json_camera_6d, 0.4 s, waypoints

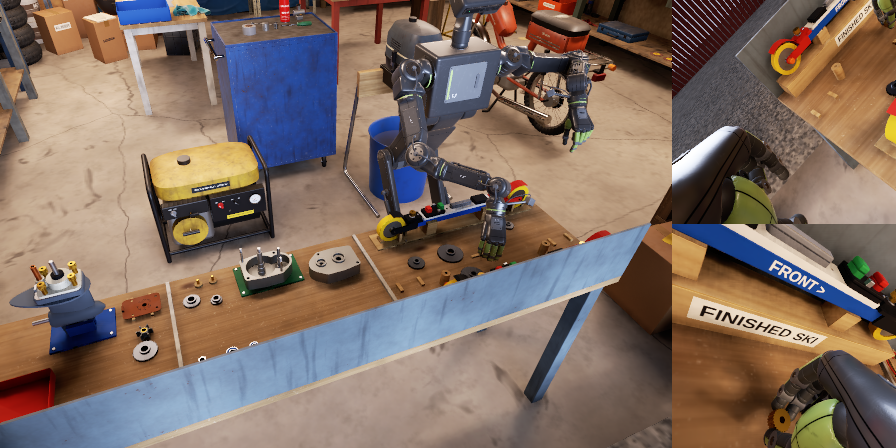R 516 101 1542, -2 77 64, -16 63 -76, 15, tips 15 30 124, 21 61 125, 4 59 126, -13 54 121, -27 56 109. L 863 -292 1733, -2 77 63, -11 -63 77, 23, tips 15 -21 125, 15 -73 126, 6 -43 74, -10 -40 66, -21 -39 59. Base. Camera 1089, 1 -77 -64
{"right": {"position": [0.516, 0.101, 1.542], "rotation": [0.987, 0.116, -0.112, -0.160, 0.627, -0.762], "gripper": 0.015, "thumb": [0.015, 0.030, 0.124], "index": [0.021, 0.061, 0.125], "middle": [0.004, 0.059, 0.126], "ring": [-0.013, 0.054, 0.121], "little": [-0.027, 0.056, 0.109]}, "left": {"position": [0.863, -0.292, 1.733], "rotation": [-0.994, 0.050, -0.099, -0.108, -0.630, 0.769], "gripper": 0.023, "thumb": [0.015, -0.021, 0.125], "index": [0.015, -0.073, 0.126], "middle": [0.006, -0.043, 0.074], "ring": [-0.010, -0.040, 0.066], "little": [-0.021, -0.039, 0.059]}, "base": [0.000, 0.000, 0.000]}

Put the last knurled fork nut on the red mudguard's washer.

{"right": {"position": [0.517, 0.074, 1.519], "rotation": [0.989, 0.106, -0.103, -0.147, 0.631, -0.762], "gripper": 0.000, "thumb": [0.016, 0.041, 0.121], "index": [0.020, 0.054, 0.123], "middle": [0.004, 0.054, 0.123], "ring": [-0.013, 0.054, 0.122], "little": [-0.027, 0.057, 0.109]}, "left": {"position": [0.863, -0.291, 1.734], "rotation": [-0.993, 0.057, -0.104, -0.117, -0.629, 0.769], "gripper": 0.022, "thumb": [0.015, -0.021, 0.125], "index": [0.015, -0.073, 0.126], "middle": [0.006, -0.043, 0.074], "ring": [-0.010, -0.040, 0.066], "little": [-0.021, -0.039, 0.059]}, "base": [0.000, 0.000, 0.000]}
